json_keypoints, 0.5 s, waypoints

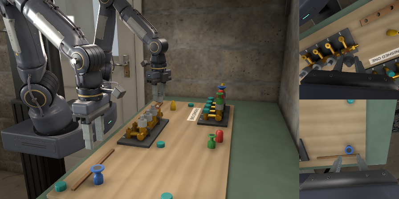R 348 -336 145, 0 0 -100, 1 -100 0, 46. L 378 159 136, 0 0 -100, 50 87 0, 33. Base. Camera 715 -909 447, -32 91 -27, 94 33 -3
{"right": {"points": [347.9, -336.6, 265.4, 347.8, -303.4, 145.4, 348.4, -369.4, 145.3]}, "left": {"points": [378.7, 158.6, 256.3, 391.5, 181.9, 136.3, 365.3, 136.0, 136.3]}, "base": [0.0, 0.0, 0.000]}

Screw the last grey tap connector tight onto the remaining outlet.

{"left": {"points": [373.7, 151.6, 245.6, 377.0, 161.7, 125.6, 369.7, 141.5, 125.6]}, "base": [-0.1, 0.1, 0.000]}
